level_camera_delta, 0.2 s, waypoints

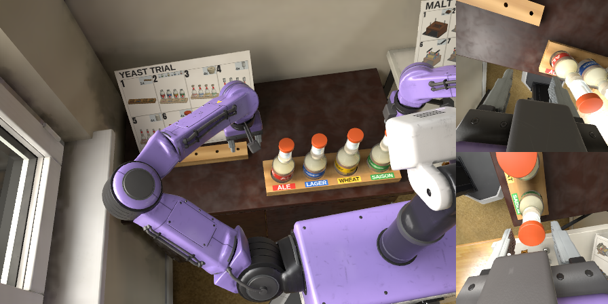R 342 963 548, 0 100 0, -7 0 100, 60. L -58 962 532, 0 100 0, 99 0 16, 60. Base. Camera 1193, -10 88 47, 99 11 0

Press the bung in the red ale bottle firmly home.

R500491500 L502502499498495497504 B500500500
